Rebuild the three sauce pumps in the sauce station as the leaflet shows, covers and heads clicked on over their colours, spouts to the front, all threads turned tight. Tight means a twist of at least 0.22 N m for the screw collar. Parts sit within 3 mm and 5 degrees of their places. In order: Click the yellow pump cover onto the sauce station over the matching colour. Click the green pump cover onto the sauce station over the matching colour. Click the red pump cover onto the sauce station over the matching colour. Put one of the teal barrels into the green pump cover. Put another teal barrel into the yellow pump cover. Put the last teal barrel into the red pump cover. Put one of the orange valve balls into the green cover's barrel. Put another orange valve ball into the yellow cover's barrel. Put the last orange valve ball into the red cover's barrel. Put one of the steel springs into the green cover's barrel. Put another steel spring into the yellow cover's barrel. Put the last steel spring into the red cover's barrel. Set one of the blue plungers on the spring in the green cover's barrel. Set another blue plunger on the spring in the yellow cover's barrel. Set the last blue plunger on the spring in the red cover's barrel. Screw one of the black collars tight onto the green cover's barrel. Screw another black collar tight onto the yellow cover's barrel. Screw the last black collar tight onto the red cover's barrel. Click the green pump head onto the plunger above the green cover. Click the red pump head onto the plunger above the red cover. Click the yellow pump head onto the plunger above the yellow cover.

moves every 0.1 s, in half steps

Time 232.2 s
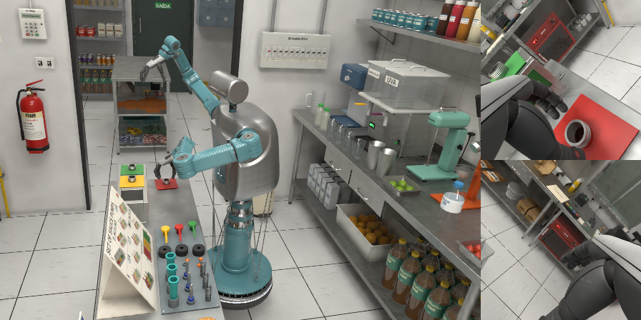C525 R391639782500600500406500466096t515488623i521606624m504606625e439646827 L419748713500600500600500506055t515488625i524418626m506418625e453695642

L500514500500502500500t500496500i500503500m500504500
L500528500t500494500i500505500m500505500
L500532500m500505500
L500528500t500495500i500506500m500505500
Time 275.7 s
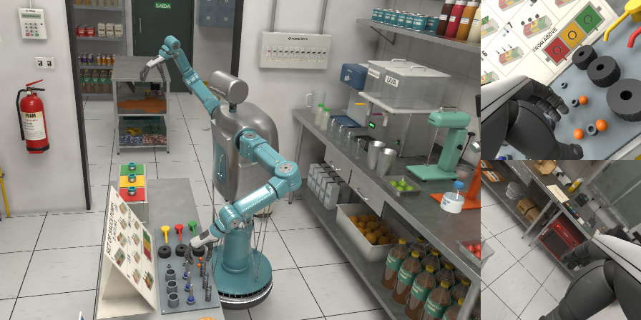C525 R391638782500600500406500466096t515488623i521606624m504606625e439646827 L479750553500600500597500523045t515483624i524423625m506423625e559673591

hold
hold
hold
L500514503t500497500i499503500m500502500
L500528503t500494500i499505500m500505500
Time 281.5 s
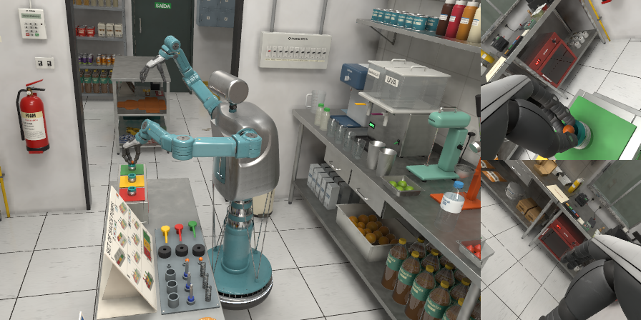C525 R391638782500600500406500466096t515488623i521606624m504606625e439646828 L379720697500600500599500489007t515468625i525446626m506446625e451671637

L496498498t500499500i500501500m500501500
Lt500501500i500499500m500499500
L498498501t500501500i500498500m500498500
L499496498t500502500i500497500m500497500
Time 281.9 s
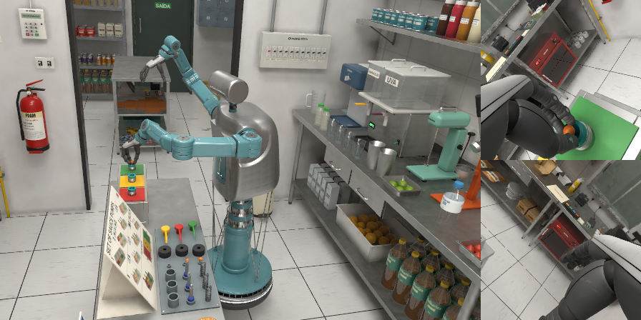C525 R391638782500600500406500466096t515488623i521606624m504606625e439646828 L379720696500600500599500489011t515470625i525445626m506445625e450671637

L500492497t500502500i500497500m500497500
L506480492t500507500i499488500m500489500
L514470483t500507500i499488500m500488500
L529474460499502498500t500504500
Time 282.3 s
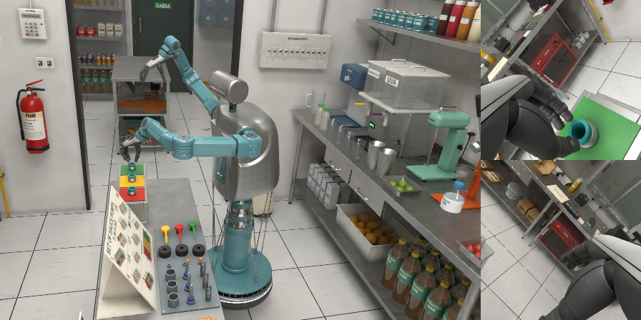C525 R391639782500600500406500466096t515488623i521606624m504606625e439646828 L380716695500600500599500489025t515476625i524435626m506436625e451669634

L547488438t501500500m500495500e531488425
L559502420500504500500e543490410
L565510412
L568516410502504499500
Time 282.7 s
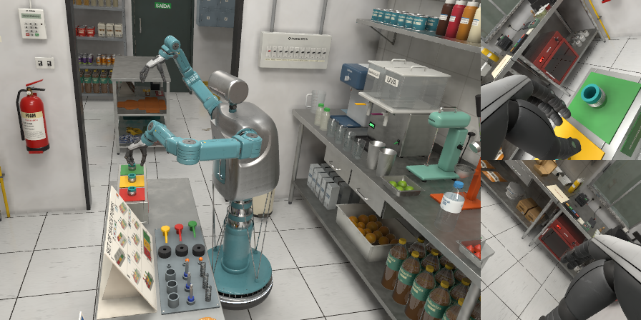C525 R391638782500600500406500466096t515488623i521606624m504606625e439646827 L392715679499600500599501487030t515476625i524431626m506431625e460667616

L570520411500504497500
L568524410
L567524411499504498500e582510427
L567526411e590508430
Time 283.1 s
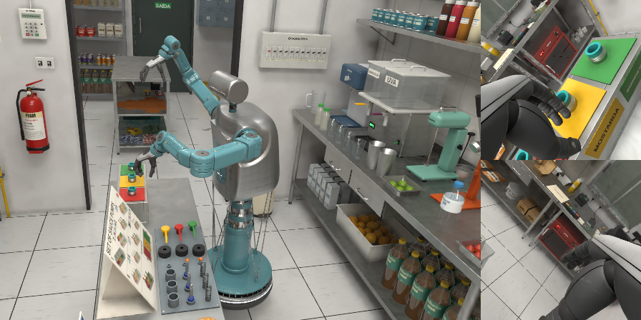C525 R391639782500600500406500466096t515488623i521606624m504606625e439646828 L404719662499600500599501485030t515476625i524431626m506431625e476670598

L570524411499504498500e595510439
L570526411500504497500e603512446
L567524411e605508455
L567524411500502500500e610508464
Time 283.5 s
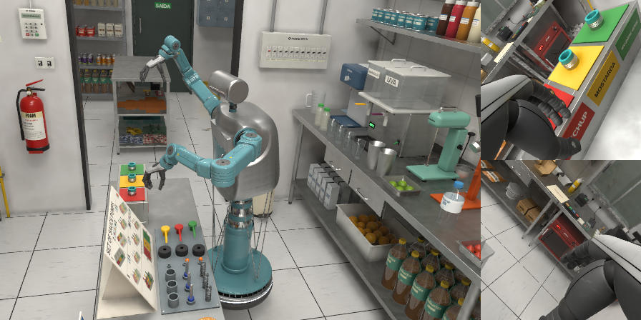C525 R391638782500600500406500466096t515488623i521606624m504606625e439646827 L419724643500600500598500482030t515476625i524431626m506431625e498673586

L567522411500504500500e615506473
L567522411
L567524411499504498500
L567524411
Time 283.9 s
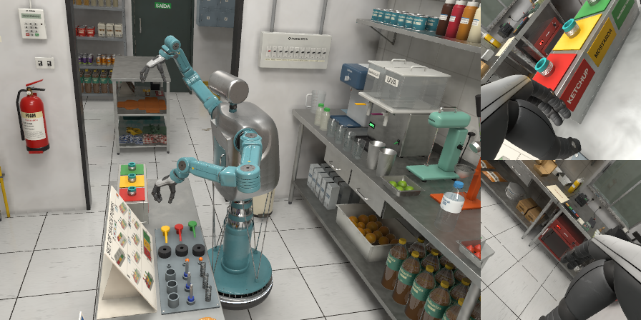C525 R391638782500600500406500466096t515488623i521606624m504606625e439646828 L435730622499600500598500479030t515476625i524431626m506431625e522674582

L567524411502502499500
L567524411502504499500
L567524411
L567524411499504498500
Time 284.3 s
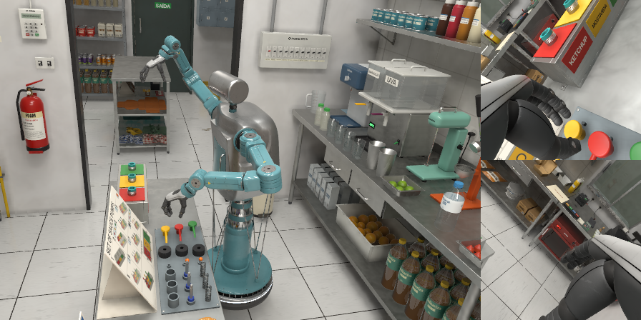C525 R391638782500600500406500466096t515488623i521606624m504606625e439646828 L449735603500600501597500477030t515476625i524431626m506431625e542673584

L567524411
L567524411498504501500
L567524411e544502516
L567526411499504498500e531504513
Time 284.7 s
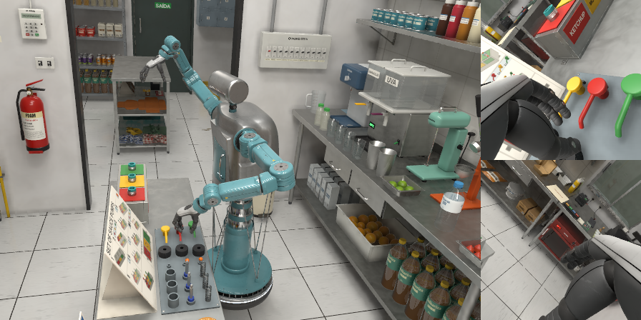C525 R391639782500600500406500466096t515488623i521606624m504606625e439646827 L464740583499600500597501475030t515476625i524431626m506431625e554672588

L565528412e519506508
L562528421500504500500
L552530431
L537530451499502498500
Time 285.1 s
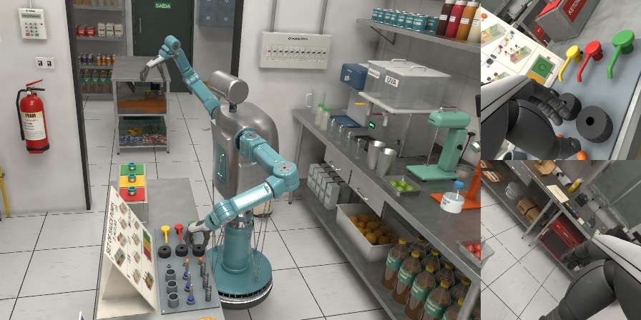C525 R391638782500600500406500466096t515488623i521606624m504606625e439646827 L476746566499600501596501473030t515476625i524431626m506431625e557673590

L520528471
L508518488
hold
hold
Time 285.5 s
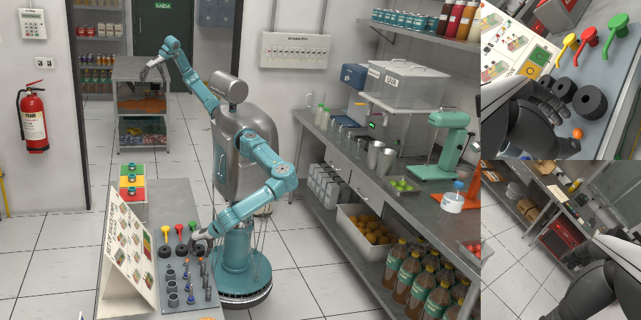C525 R391639782500600500406500466096t515488623i521606624m504606625e439646827 L479750563500600500596500472030t515476625i524431626m506431625e555674589

hold
L501514502t500492500i500507500m500505500
L501526502
L501530502i500507500m500505500
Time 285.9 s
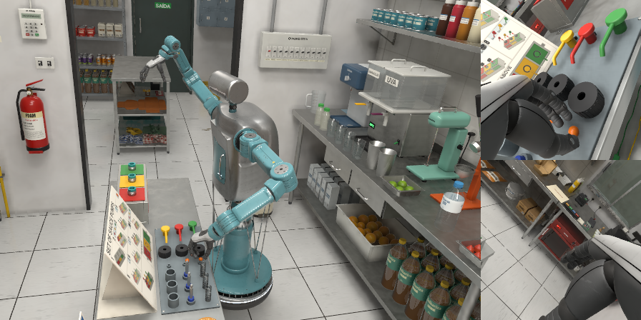C525 R391638782500600500406500466096t515488623i521606624m504606625e439646827 L479753563500600500596500473021t515471625i524435626m506434626e555674589

L501526502t500493499i500507499m500505499
L500518500t500494500i500507500m500505500
L500512500i500507500m500505500
Lt499500500i499501500m500504501
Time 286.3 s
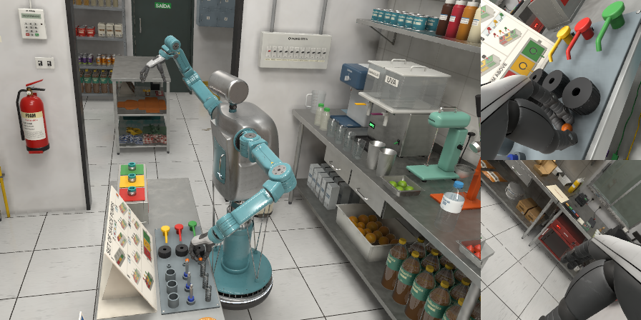C525 R391638782500600500406500466096t515488623i521606624m504606625e439646827 L479756563500600500596500473010t516466625i525442626m506440626e553674588

L500506500500502500500t499497499i499503499m500501500
Lt500493498i499504499m500502499
L502504499t501488497i499506498m500503498
L500486500t501486496i499507498m500504498
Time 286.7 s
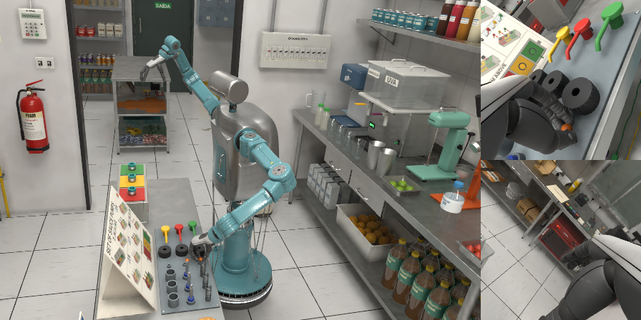C525 R391639782500600500406500466096t515488623i521606624m504606625e439646827 L479756563500600500596500472008t515465625i524443626m507440626e553674588

L497466503t501487496
L487442513t501488496m499505498
L476432528
L459438547
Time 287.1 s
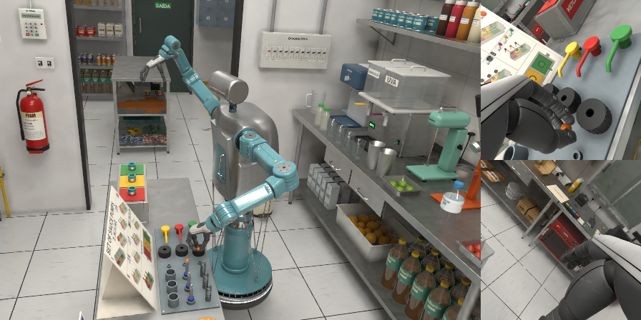C525 R391638782500600500406500466096t515488623i521606624m504606625e439646827 L476744567500600500596500472007t515464625i525443626m506440626e556673590

L441450564
L432464574
L430474579
L430478581
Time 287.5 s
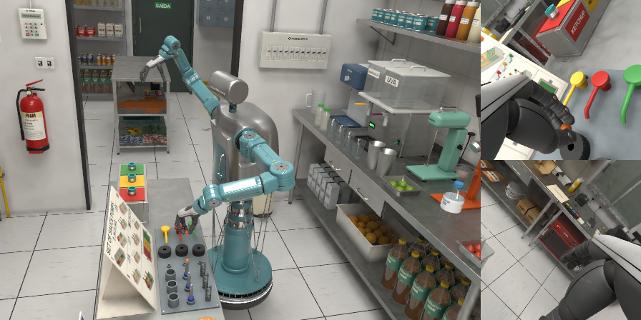C525 R391638782500600500406500466096t515488623i521606624m504606625e439646827 L461737583500600500596500472007t515463624i525443626m506440626e553672588

L428478580
L428478580
L428478580
L428480580
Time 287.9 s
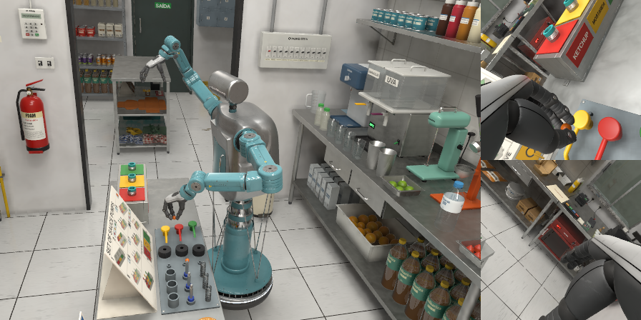C525 R391638782500600500406500466096t515488623i521606624m504606625e439646827 L446732600500600500596500472007t515463624i525443626m506440626e541673584

L427480581e418500485
L428478580
L428476580
L428480580
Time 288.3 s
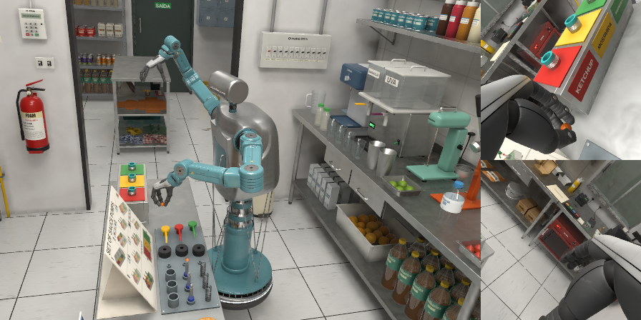C525 R391638782500600500406500466096t515488623i521606624m504606625e439646827 L431728618500600500596500472007t515463624i525443626m506440626e523673582

L428480580
L428480580t501490497i498507497m500506497e399490516
L428478580e400486523
L428478580e403488531
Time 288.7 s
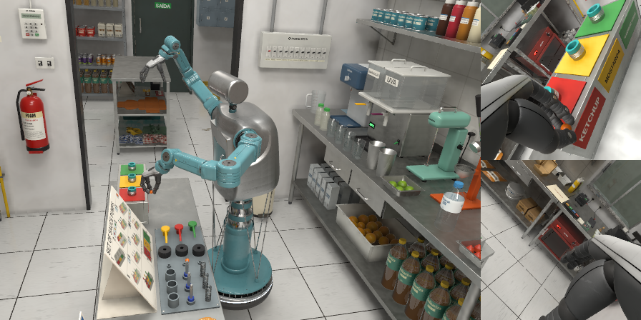C525 R391638782500600500406500466096t515488623i521606624m504606625e439646827 L417724633500600500596500472007t515464625i524444626m506440625e501672585

L428478580e403490539
L428478580e408490545
L428480580e411490553
L428480580e415488560
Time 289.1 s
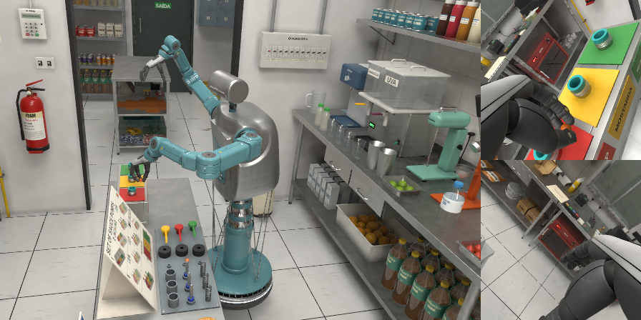C525 R391638782500600500406500466096t515488623i521606624m504606625e439646828 L402719650500600500596500472007t515464625i524444625m506440625e481669595

L432482577
L438490567
L451500554
L470514533
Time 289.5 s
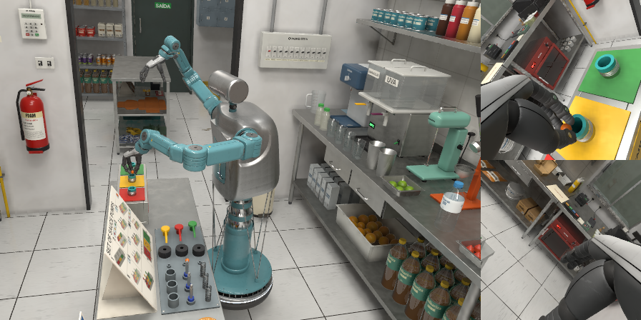C525 R391639782500600500406500466096t515488623i521606624m504606625e439646828 L388717665501600500596500472007t515464625i524444625m506440625e466668608

L487522516
L495518504
hold
hold
hold
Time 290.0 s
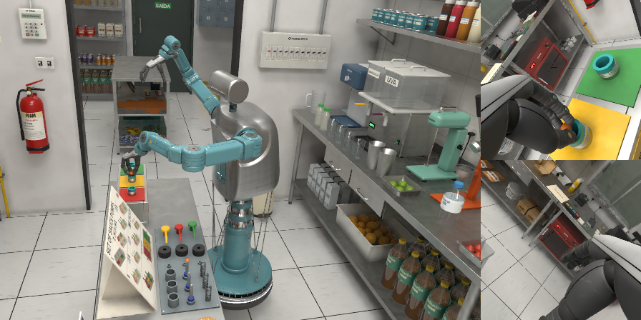C525 R391638782500600500406500466096t515488623i521606624m504606625e439646828 L387720666500600500596500472007t515464625i524444625m506440625e464670610

L501498502t501495498i499503499m500503499
Lt500499500i500501500m500501500
L501498502t500501500i500499500m500499500
L501498502t500501500i500498500m500498500
L500496500t500502500i500497500m500497500
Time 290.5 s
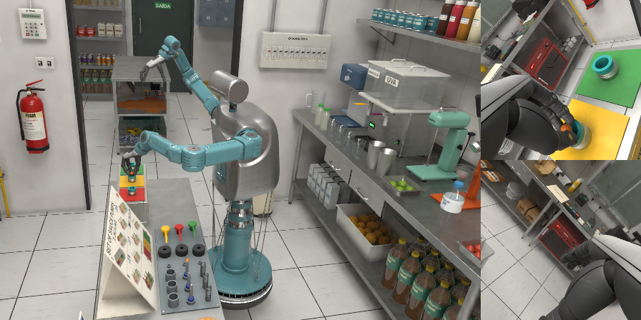C525 R391638782500600500406500466096t515488623i521606624m504606625e439646828 L387720667500600500596500472011t515466625i524442626m506439625e465670610

L499492498t500502500i500497500m500497500
L505480493t500508500i500491500m500491500
L513470484t500509500i500490500
L529476463m501495500
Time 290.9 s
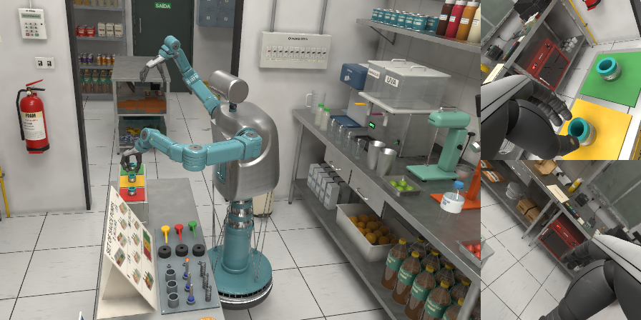C525 R391639782500600500406500466096t515488623i521606624m504606625e439646828 L389715664500600500596500472027t515474625i524433626m506431625e466668608

L544490443i499496500e547490451
L555502426e564498439
L561510416e572506440
L564516414e582510442
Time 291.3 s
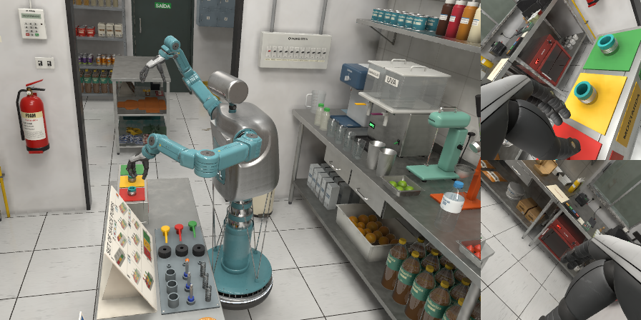C525 R391638782500600500406500466096t515488623i521606624m504606625e439647827 L401716648499600500596501472030t515476625i524431626m507430625e479668596

L565520415e587510449
L563524417
L562526415
L562526415
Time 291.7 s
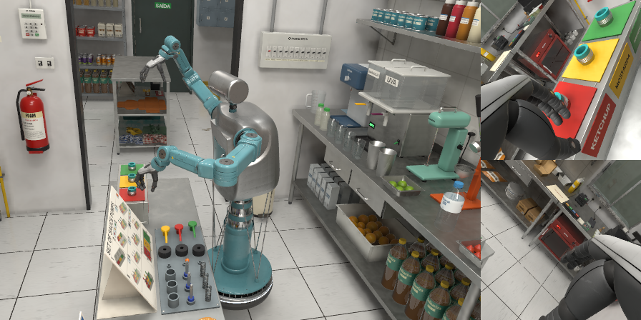C525 R391639782500600500406500466096t515488623i521606624m504606625e439646828 L415721630500600500596500472030t515476625i523431626m507430625e498671586

L562524415
L562524415
L562524415
L563524417
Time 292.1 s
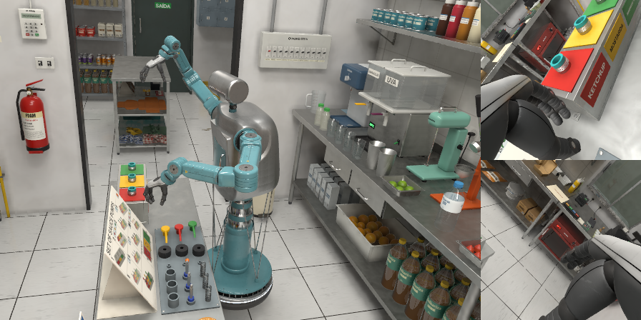C525 R391639782500600500406500466096t515488623i521606624m504606625e439646828 L428726612500600500596500472030t515476625i523431626m507430625e517674582

L562524415
L564526414
L562526415
L562526415
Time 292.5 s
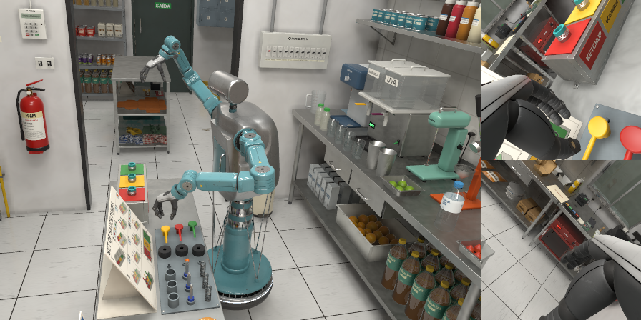C525 R391638782500600500406500466096t515488623i521606624m504606625e439646828 L440731596500600500596500472030t515476625i523431626m507430625e533674583

L562526415
L563526417
L563528417
L561532416
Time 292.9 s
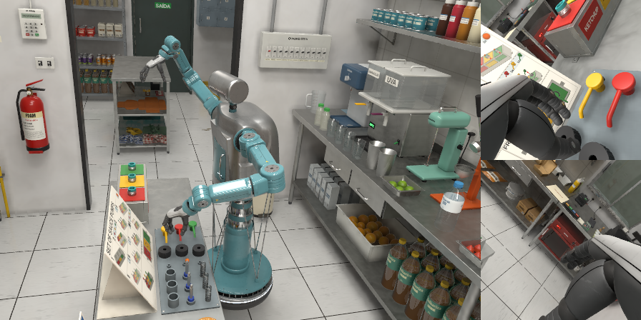C525 R391638782500600500406500466096t515488623i521606624m504606625e439646828 L455738575500600501596500472030t515476625i523431626m507430625e543673585

L560536419
L552540428
L544544440
L528542461
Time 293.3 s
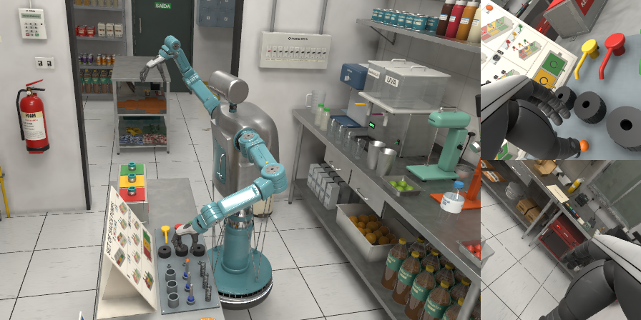C525 R391638782500600500406500466096t515488623i521606624m504606625e439646828 L465746561500600501596500472030t515476625i523431626m507430625e545674585

L513536481
L505520493
hold
hold
hold
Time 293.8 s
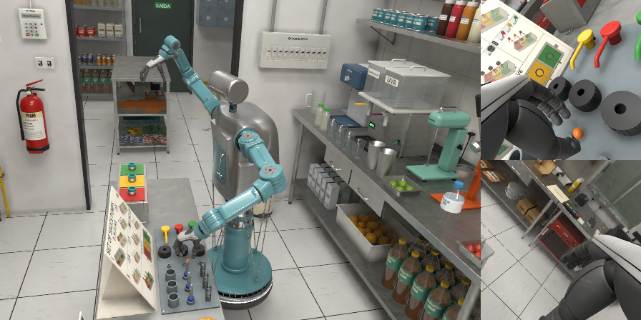C525 R391638782500600500406500466096t515488623i521606624m504606625e439646828 L466750559500600500596500472030t515476625i523431626m507430625e544674585

L500514503t500492500i500506500m500505500
L500528503
L500534503i500506500m500505500
L500528500t500493500i500506500m500505500
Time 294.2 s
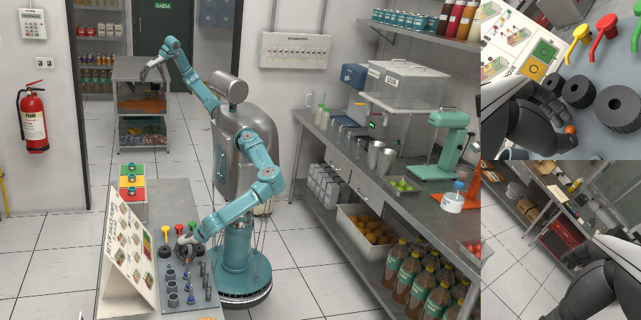C525 R391639782500600500406500466096t515488623i521606624m504606625e439646828 L466755560500600500596500472017t515469625i524437626m507436625e542675584

L500518500t500494500i500506500m500505500
L500512500t500494500i500506500m500505500
Lt500498499i500503499m500505500
Li500501499m500505500
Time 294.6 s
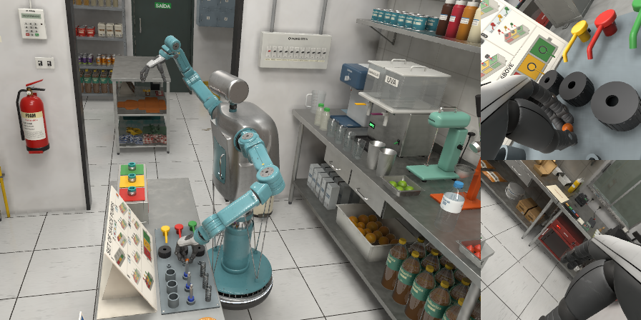C525 R391639782500600500406500466096t515488623i521606624m504606625e439646828 L466756560500600500596500472010t515466625i524441626m507441626e541676584

Lt501493498i500504499m500501499
L501504502t501489497i499506498m499502498
L500488503t501484496i499507498m499503498
L492468506m499505498
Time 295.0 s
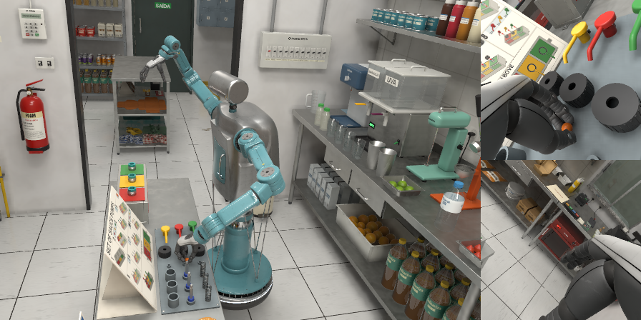C525 R391639782500600500406500466096t515488623i521606624m504606625e439646828 L466755560500600500596500472008t514464625i524442626m506441625e542676584

L479448522i498507498
L463442541i498508498
L445448556m500505498
L434456568
